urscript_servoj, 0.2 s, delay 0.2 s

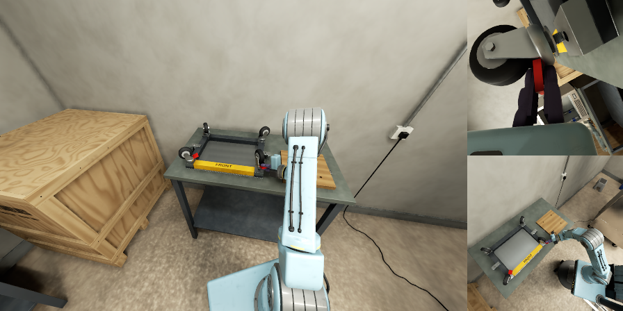R joints 21 41 -20 124 -45 -96 -30, 547 -142 62, 78 55 -30, -35 -2 -94, 8. Torso joints 490. Camera 23 162 617, 75 -20 -63, -26 -96 0
servoj([0.3591, 0.7192, -0.3514, 2.1608, -0.7890, -1.6697, -0.5217])
rq_move(227)
set_torso([0.490])

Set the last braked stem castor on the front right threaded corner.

servoj([0.3676, 0.7382, -0.3431, 2.1593, -0.7763, -1.6809, -0.5371])
rq_move(255)
